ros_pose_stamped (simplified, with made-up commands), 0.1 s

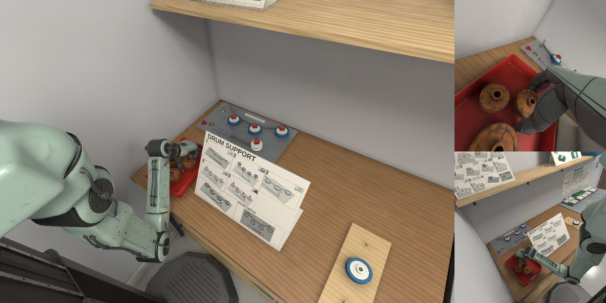R 468 225 32, 0 0 -100, 99 16 0, 88, tips 20 3 149, 31 110 150, 8 109 150, -13 48 79. Base. Camera 123 -403 855, 45 47 -76, 62 -77 -10
pose: {position: {x: 0.4678, y: 0.2250, z: 0.0320}, orientation: {x: 0.647, y: 0.763, z: 0.001, w: 0.001}}
gripper: {position: 0.0876}
thumb: {thumb_x: 0.0197, thumb_y: 0.0028, thumb_z: 0.1490}
index: {index_x: 0.0311, index_y: 0.1097, index_z: 0.1502}
middle: {middle_x: 0.0082, middle_y: 0.1094, middle_z: 0.1500}
ring: {ring_x: -0.0134, ring_y: 0.0484, ring_z: 0.0791}
base: {forward: 0.0000, left: 0.0000, turn_left: 0.000}

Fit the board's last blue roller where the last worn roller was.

pose: {position: {x: 0.4680, y: 0.2260, z: 0.0370}, orientation: {x: 0.647, y: 0.763, z: 0.001, w: 0.001}}
gripper: {position: 0.0874}
thumb: {thumb_x: 0.0198, thumb_y: 0.0029, thumb_z: 0.1490}
index: {index_x: 0.0310, index_y: 0.1099, index_z: 0.1502}
middle: {middle_x: 0.0081, middle_y: 0.1092, middle_z: 0.1499}
ring: {ring_x: -0.0134, ring_y: 0.0485, ring_z: 0.0796}
